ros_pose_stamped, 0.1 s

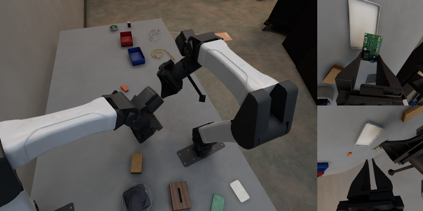R 264 -227 165, 30 65 -70, -80 57 19, 12. L 245 -123 102, 24 -31 -92, 8 -94 34, 44. Camera -93 -32 637, 54 -26 -80, -43 -90 0
right_pose: {position: {x: 0.2638, y: -0.2274, z: 0.1651}, orientation: {x: -0.392, y: 0.835, z: 0.249, w: 0.294}}
right_gripper: {position: 0.0122}
left_pose: {position: {x: 0.2446, y: -0.1230, z: 0.1022}, orientation: {x: 0.977, y: 0.063, z: 0.113, w: 0.167}}
left_gripper: {position: 0.0437}

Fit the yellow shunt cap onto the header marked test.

right_pose: {position: {x: 0.2742, y: -0.2421, z: 0.1633}, orientation: {x: -0.347, y: 0.868, z: 0.218, w: 0.281}}
right_gripper: {position: 0.0127}
left_pose: {position: {x: 0.2632, y: -0.1231, z: 0.0967}, orientation: {x: 0.984, y: 0.072, z: 0.124, w: 0.106}}
left_gripper: {position: 0.0389}
